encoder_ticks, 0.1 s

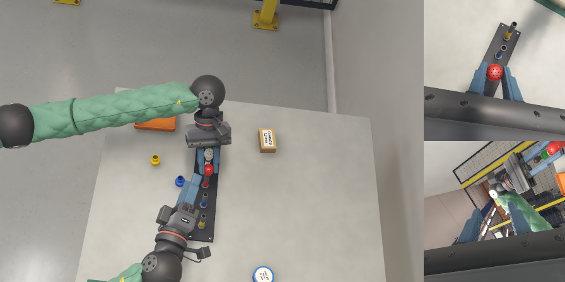R joints 44 -8 -19 77 -103 51 55, 963 216 264, 35 94 7, -26 17 -95, 46. L joints 58 22 -18 55 -115 102 -74, 1024 333 110, 5 -59 -81, -100 -9 0, 26. Torso joints 696. Camera 858 -326 1350, 12 51 -85, 99 -7 10
2549,1958,1832,2928,870,2625,2669,46,2711,2302,1848,2668,740,3205,1201,26,696

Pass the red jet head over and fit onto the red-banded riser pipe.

2549,1958,1832,2928,870,2625,2669,46,2711,2304,1845,2669,736,3204,1200,16,696
